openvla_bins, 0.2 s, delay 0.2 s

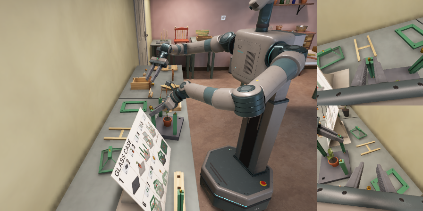R -59 -182 1286, -44 87 -21, -80 -27 54, 40. L -37 44 1082, -72 49 49, 25 -48 84, 19. Base. Camera 724, -4 -87 -49

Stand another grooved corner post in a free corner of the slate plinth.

128 128 128 128 128 128 80 128 128 128 128 128 128 0 128 128 128
